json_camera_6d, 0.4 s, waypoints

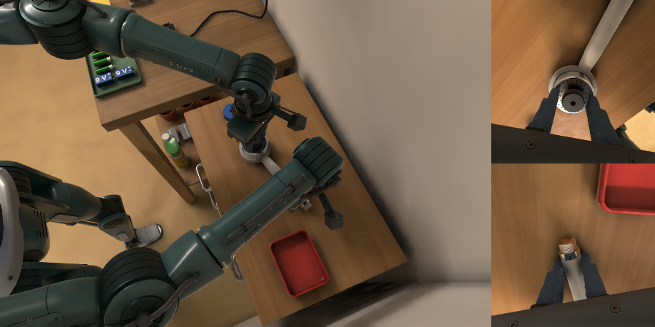R 117 72 636, 4 36 93, -78 59 -19, 23. L 20 -54 649, 3 38 92, -62 74 -28, 37. Base. Camera 636, -5 -38 -92
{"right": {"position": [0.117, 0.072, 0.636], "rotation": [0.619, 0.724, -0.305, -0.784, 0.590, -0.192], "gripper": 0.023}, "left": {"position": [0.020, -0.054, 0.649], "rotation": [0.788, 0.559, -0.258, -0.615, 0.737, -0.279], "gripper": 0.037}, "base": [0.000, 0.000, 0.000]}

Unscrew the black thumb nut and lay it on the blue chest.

{"right": {"position": [0.117, 0.072, 0.637], "rotation": [0.619, 0.724, -0.304, -0.784, 0.590, -0.193], "gripper": 0.001}, "left": {"position": [0.020, -0.053, 0.649], "rotation": [0.258, 0.892, -0.372, -0.966, 0.252, -0.066], "gripper": 0.037}, "base": [0.000, 0.000, 0.000]}
